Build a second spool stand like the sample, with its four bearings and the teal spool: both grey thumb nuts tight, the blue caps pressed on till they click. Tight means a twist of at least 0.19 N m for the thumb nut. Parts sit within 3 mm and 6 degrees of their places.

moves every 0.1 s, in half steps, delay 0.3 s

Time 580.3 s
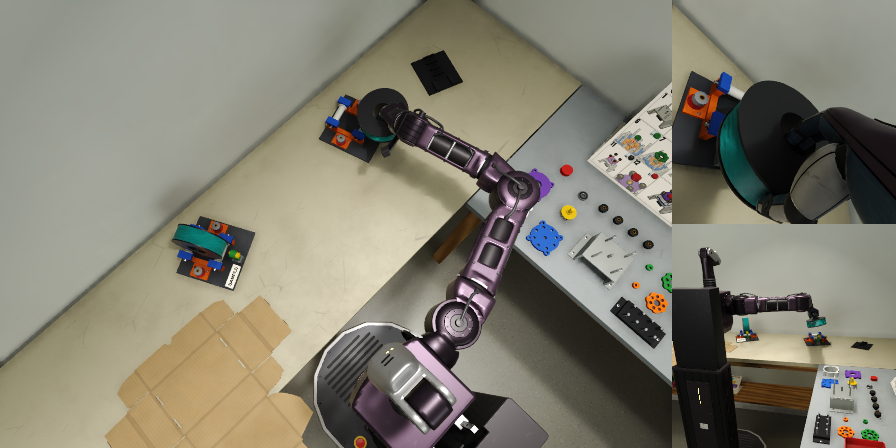C573 R535780406522596516448497585038t512514604i520564605m507565605r491536547l482535543e592733339

R481506511521484471500
R481506511523484472500
R482506510522484474500
R482506510523484472500
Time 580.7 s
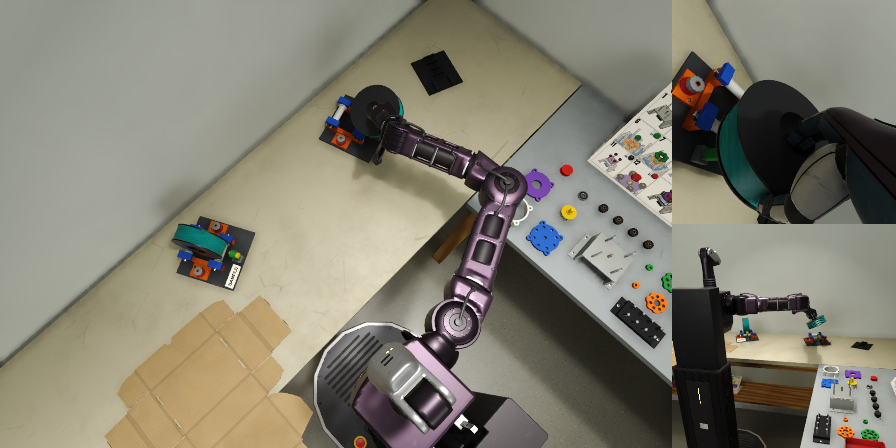C573 R531782410538586534437497578038t511514604i520564605m507565605r491536547l482535543e586734341

R482504512523484472500
R482506512523484472500e471484512
R483508511521484471500
R483504511523484472500
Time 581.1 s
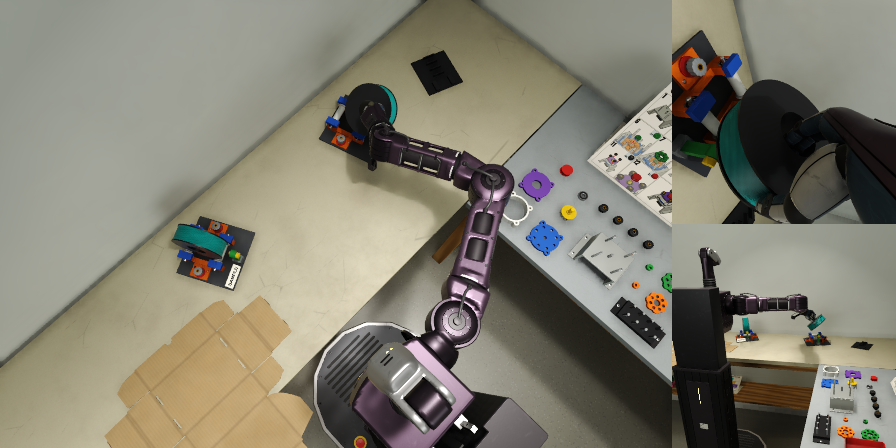C573 R528783414549571551428500570038t512514604i520564605m507565605r491536547l482535543e581736343

R485508509520484473500
R483508511521484471500
R484506513523484472500t507537486m497478491
R484508513523484472500
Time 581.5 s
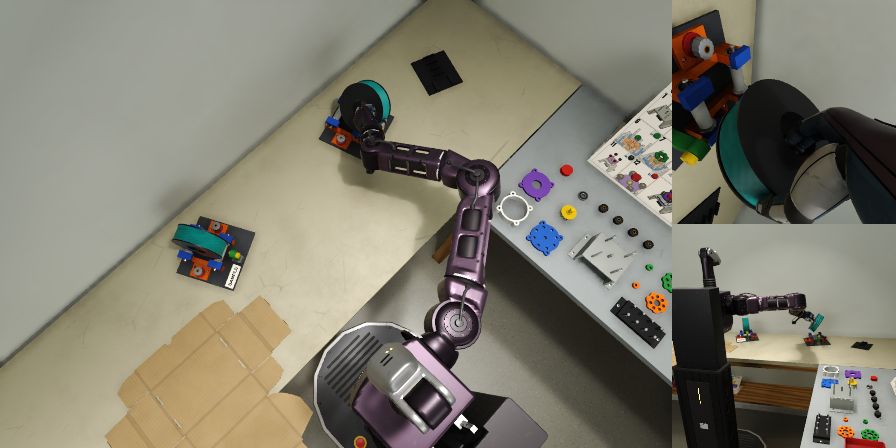C573 R525785417555551566421506562038t512514604i520564605m507565605r491536547l482535543e574735346

R485506512522484474500
R486508510520484473500
R486506510518486476500
R489504509516488479500
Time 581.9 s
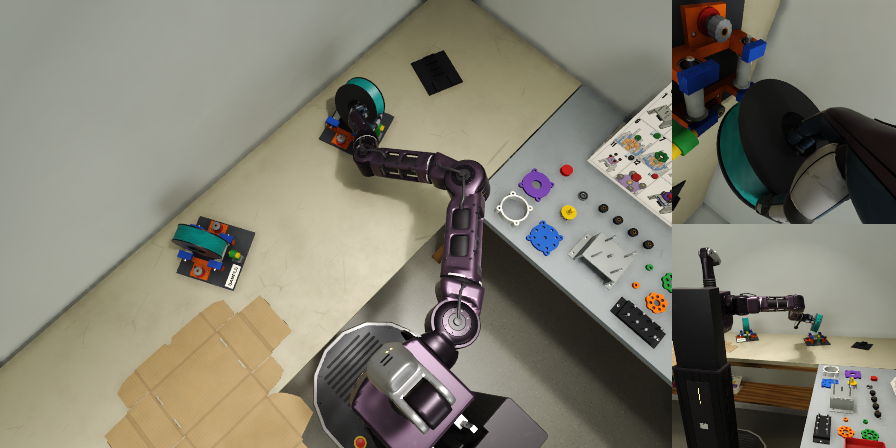C573 R521787421555528578417514553038t513514604i520564605m506565605r491536547l482535543e569738347

R491502506515488484500
R495502504512490486500
R496498502508496491500
R497496498504498498500
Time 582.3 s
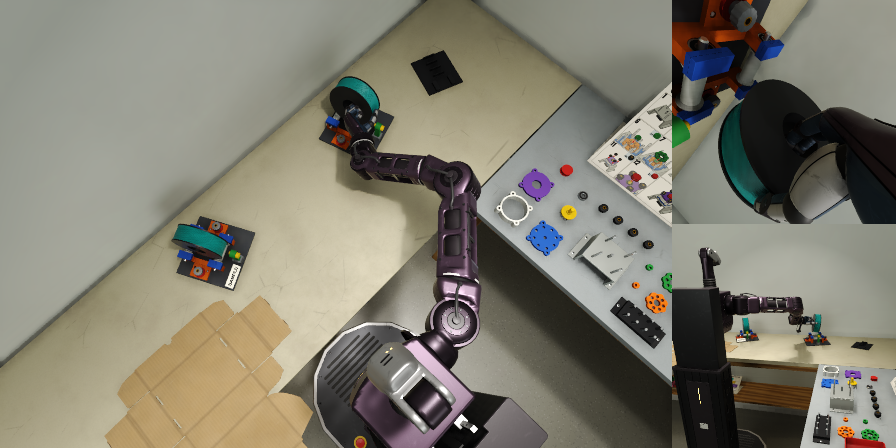C573 R519788424551510586415522548038t514514604i519564605m506565605r491536547l482535543e565741347

hold
hold
hold
Rt503538486i499480495m498479492
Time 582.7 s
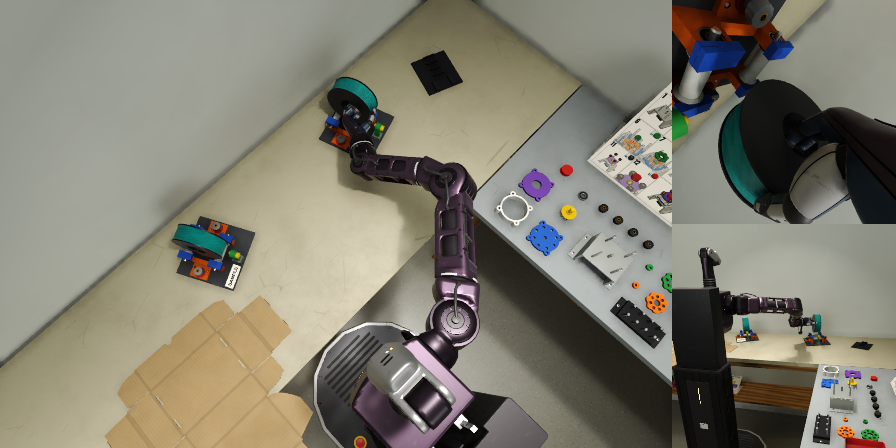C573 R517789426546500589415527545038t514514604i519564605m506565605r491536547l482535543e563742347

R501496496503500502500
R501494496
hold
R502494497
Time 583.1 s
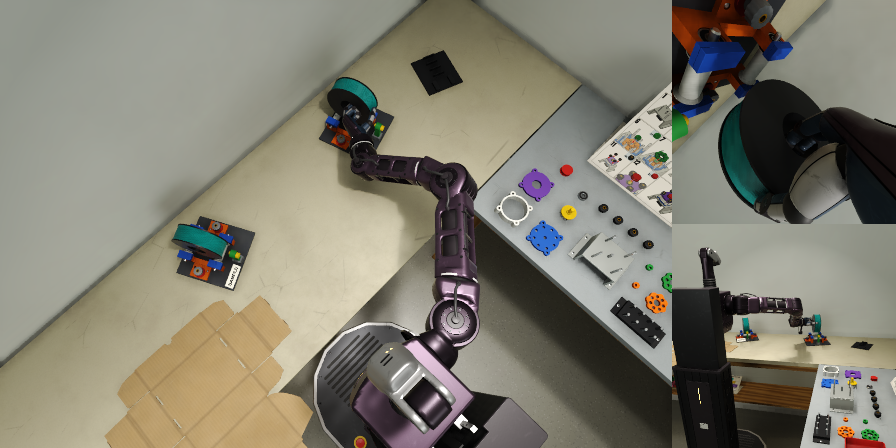C573 R517789426546500589415527544038t513513604i520564605m505565605r491536547l482535543e563742347

hold
hold
hold
R499498497
R499502497
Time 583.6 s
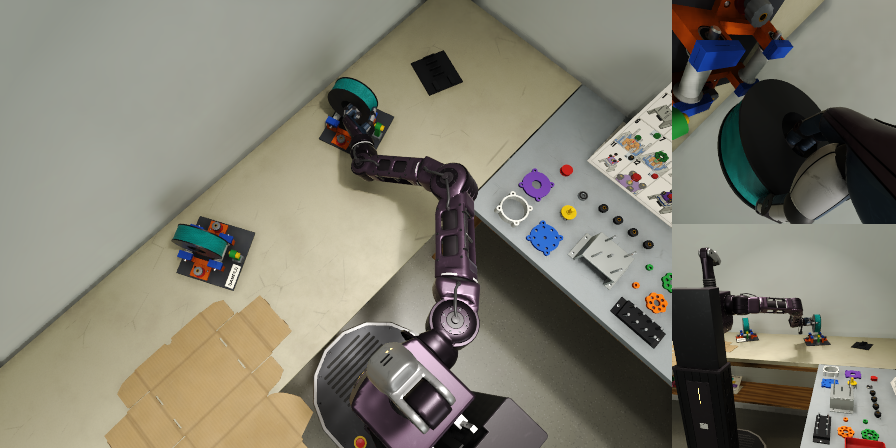C573 R518789426546500589414526545038t512514604i520564605m505565605r491536547l482535543e564742347

R499506494
R499508494503500499500
R499508497e487504501
R501506498504500501500
R501506496
